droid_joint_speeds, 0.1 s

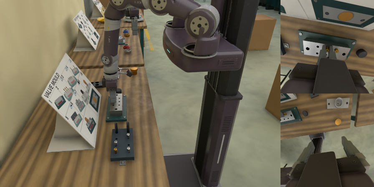R joints 29 1 20 132 0 27 -29, 276 -308 317, 0 0 -100, 0 -100 0, 94. L joints -28 66 10 94 -1 11 27, 408 5 59, 0 0 -100, -2 -100 0, 12. Torso joints 847. Base. Camera 337 967 658, -6 -86 -51, -100 8 -2

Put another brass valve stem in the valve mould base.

[0.00, 0.00, 0.00, 0.00, 0.00, 0.00, 0.00, 0.00, 0.00, 0.01, 0.00, -0.01, -0.02, 0.02, 0.07, 1.00, 0.000, 0.000, 0.000, 0.00]
